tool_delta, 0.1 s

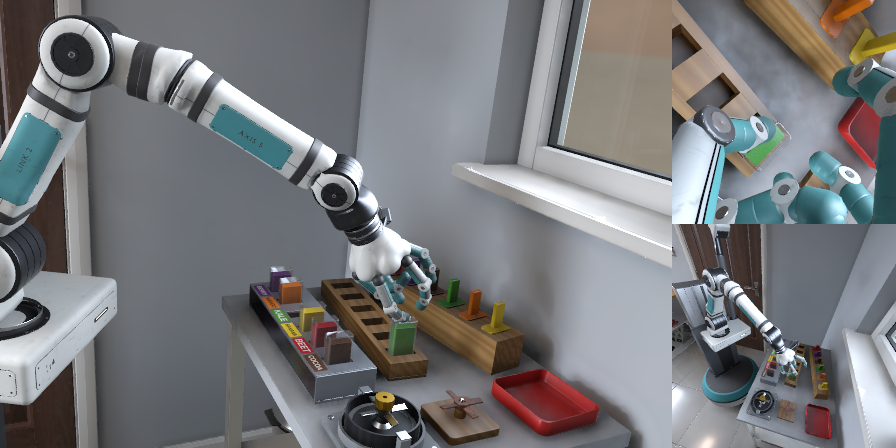R 152 434 978, 52 83 18, 34 -1 -94, 38, tips 0 -24 147, 63 -21 147, 17 23 146, -17 23 147, 20 7 93. Base. Camera 559, 2 30 95, 100 -8 0

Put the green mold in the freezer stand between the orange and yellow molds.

R499501502500500500499t500499500i500500500m500500500r501499500l500500501
